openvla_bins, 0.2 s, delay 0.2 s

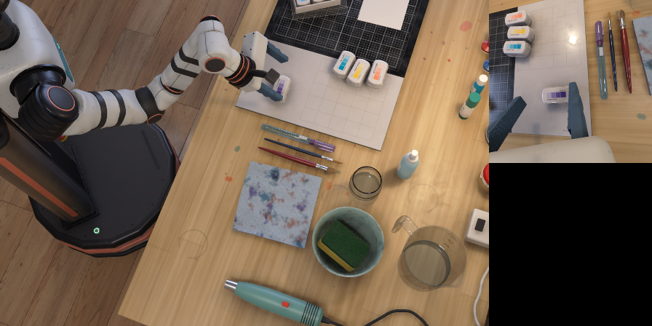R 73 -157 1413, 66 33 67, -15 94 -32, 89. Camera 1351, -8 -33 -94

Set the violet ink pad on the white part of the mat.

127 126 122 128 128 128 235
